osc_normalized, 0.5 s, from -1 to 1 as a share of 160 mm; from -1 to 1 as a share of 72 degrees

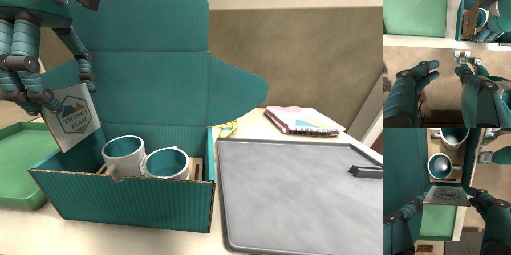R 406 221 219, 0 1 -100, -99 -11 0, 83, tips 0 -52 145, 12 45 147, -12 51 146. L 288 310 348, 1 0 -100, 0 -100 0, 29, tips 0 24 145, 12 -23 146, -12 -23 146. Base. Head 6 29. Camera 199 9 280, 87 9 -48, 10 -100 0

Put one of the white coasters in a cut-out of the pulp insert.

[0.057, -0.007, -0.290, 0.013, 0.002, 0.015, -0.08, 0.000, 0.000, 0.000, 0.000, 0.000, 0.000, 0.000, 0.000, 0.000, 0.000, 0.000, 0.000, 0.000, 0.000, 0.000, 0.53, 0.000, 0.000, 0.000, 0.000, 0.000, 0.000, 0.000, 0.000, 0.000, 0.000, 0.000, 0.000, 0.000, 0.000]
